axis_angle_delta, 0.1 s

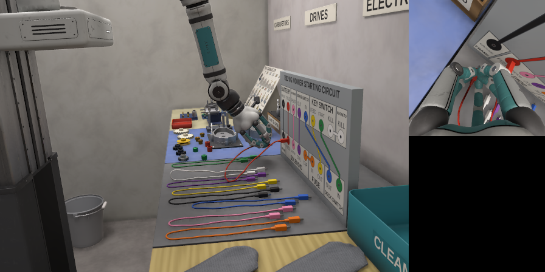R 642 242 71, 62 3 -79, -20 -96 -19, 6, tips 0 -10 143, 9 -3 142, 6 7 142, -4 13 144, -12 -8 144. Base. Camera 375 -941 416, 4 97 -25, 100 -6 -6

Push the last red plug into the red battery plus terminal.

position: 0.0 0.0 0.1; gripper: 0.0; thumb: 0.0 0.7 -0.4; index: -1.0 0.4 -0.7; middle: -0.7 -0.9 -0.7; ring: 0.6 -1.6 -1.0; little: 1.4 0.9 -1.0
